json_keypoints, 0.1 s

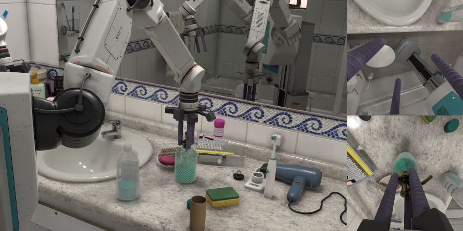R 454 -639 1005, 0 -1 -100, -100 8 0, 30. L 565 -93 1138, -22 -21 -95, -54 -79 30, 116. Camera -753 -170 1551, 89 -31 -33, -32 -95 4
{"right": {"points": [453.9, -637.9, 1124.5, 479.4, -641.3, 1004.6, 429.3, -637.2, 1004.4]}, "left": {"points": [591.6, -67.1, 1252.2, 528.2, -146.1, 1158.6, 601.5, -39.2, 1117.5]}}

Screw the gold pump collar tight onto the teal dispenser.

{"right": {"points": [453.4, -637.7, 1109.1, 471.8, -640.4, 989.0, 434.5, -636.1, 989.1]}, "left": {"points": [592.5, -68.6, 1252.3, 528.9, -147.4, 1158.6, 602.2, -40.4, 1117.6]}}
